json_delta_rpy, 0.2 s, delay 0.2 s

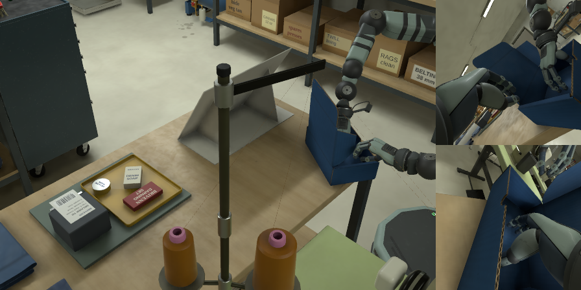R 524 -21 833, 1 2 -100, 38 92 2, 81, tips 13 -7 104, 18 82 105, 3 94 105, -10 83 102. L 539 137 942, 44 -50 -75, -49 57 -66, 7, tips 13 -30 104, 18 -49 106, 3 -49 106, -10 -49 103. Base. Camera 1115 1117 1808, -12 -78 -61, -99 16 -1

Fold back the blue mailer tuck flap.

{"right": {"grip": 0.77}, "left": {"position": {"x": -0.3, "y": -3.5, "z": 21.2}, "rotation": {"roll": 1.2, "pitch": 4.0, "yaw": 3.3}, "grip": 0.17, "thumb": {"thumb_x": 0.0, "thumb_y": 2.6, "thumb_z": 0.0}, "index": {"index_x": 0.0, "index_y": -2.7, "index_z": 0.0}, "middle": {"middle_x": 0.0, "middle_y": -3.4, "middle_z": 1.0}, "ring": {"ring_x": 0.0, "ring_y": -2.6, "ring_z": 0.0}}}
